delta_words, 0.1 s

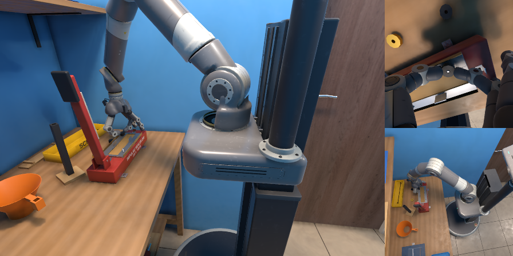R -344 430 862, -1 100 0, 59 1 81, 18, tips 0 -23 157, 30 102 174, 0 19 159, -30 99 174. Base. Camera 511, 0 43 90, 100 1 0

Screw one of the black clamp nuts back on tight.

R down 2 away 1 cw 4 open 5t500496500i500501499m500502499r500502499 B500500500
